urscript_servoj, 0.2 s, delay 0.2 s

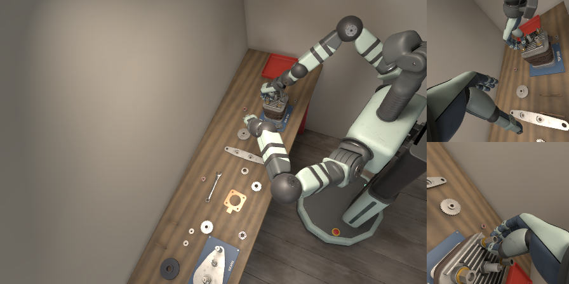R joints 128 1 46 98 37 4 -10, 539 16 191, -1 -1 -100, 96 29 -1, 9, tips 13 28 105, 18 51 105, 3 47 105, -11 47 102. L joints 157 55 33 124 40 -10 -55, 459 226 279, 0 -1 -100, -86 51 -1, 81, tips 13 10 103, 18 -89 104, 3 -89 105, -11 -90 102. Torso joints 775. Base. Camera 51 688 1393, 41 -24 -88, -76 -63 -18
servoj([2.2270, 0.0201, 0.8070, 1.7088, 0.6384, 0.0664, -0.1696]) # right
rq_move(228) # right
set_thumb([0.013, 0.028, 0.105]) # right
set_index([0.018, 0.051, 0.105]) # right
set_middle([0.003, 0.047, 0.105]) # right
set_ring([-0.011, 0.047, 0.102]) # right
servoj([2.7403, 0.9631, 0.5682, 2.1618, 0.7030, -0.1688, -0.9529]) # left
rq_move(0) # left
set_thumb([0.013, 0.010, 0.103]) # left
set_index([0.018, -0.089, 0.104]) # left
set_middle([0.003, -0.089, 0.105]) # left
set_ring([-0.011, -0.090, 0.102]) # left
set_torso([0.775])
set_base([0.000, 0.000, 0.0000])

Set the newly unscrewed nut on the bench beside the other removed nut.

servoj([2.2434, 0.0232, 0.8132, 1.7091, 0.6439, 0.0495, -0.1691]) # right
rq_move(255) # right
set_thumb([0.013, 0.036, 0.102]) # right
set_index([0.018, 0.047, 0.104]) # right
set_middle([0.003, 0.044, 0.104]) # right
set_ring([-0.011, 0.044, 0.102]) # right
set_base([0.000, 0.000, -0.0001])
